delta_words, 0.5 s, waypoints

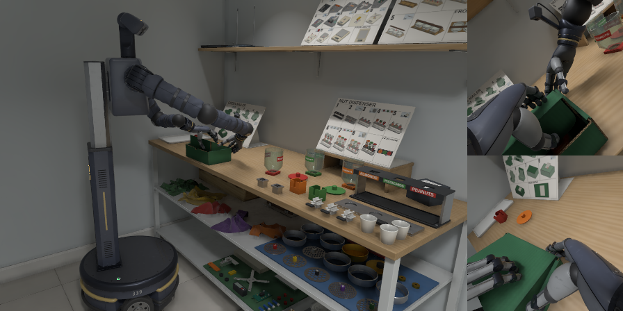R -41 483 1978, -81 54 24, 46 33 82, 96, tips 15 -12 123, 21 106 124, 4 107 125, -12 107 122, -28 103 103. L -125 469 1971, 36 92 15, -85 39 -36, 65, tips 14 -7 124, 21 -87 125, 4 -88 125, -12 -88 121, -28 -89 109. Base. Camera 1354, 1 26 97, 100 -2 0

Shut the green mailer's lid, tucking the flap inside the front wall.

R down 1 tipaway 0t500500500i501497501m500499500r500500500l500502499 L left 10 up 3 near 6 tipnear 3 tipleft 7 close 12t501498501i500500500m500500500l500500500 B500500500
